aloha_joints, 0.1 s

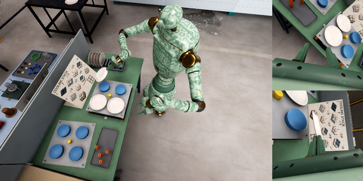R joints 69 38 -76 116 38 -98 30, 588 -152 224, 88 -5 -48, 46 -22 86, 1. L joints 43 62 -27 112 90 -83 54, 543 320 241, 59 -28 -76, -16 -96 23, 50. Torso joints 336. Base. Camera 692 614 1127, -21 -44 -87, -88 47 -2
[0.756, 1.074, -0.468, 1.963, 1.577, -1.448, 0.937, 0.46, 1.199, 0.660, -1.326, 2.017, 0.669, -1.712, 0.521, 0.01, 0.336, 0.000, 0.000, 0.000]

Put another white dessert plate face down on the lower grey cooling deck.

[0.752, 1.073, -0.468, 1.962, 1.575, -1.444, 0.934, 0.46, 1.161, 0.526, -1.443, 1.898, 0.415, -1.723, 0.560, 0.00, 0.337, 0.000, 0.000, 0.000]
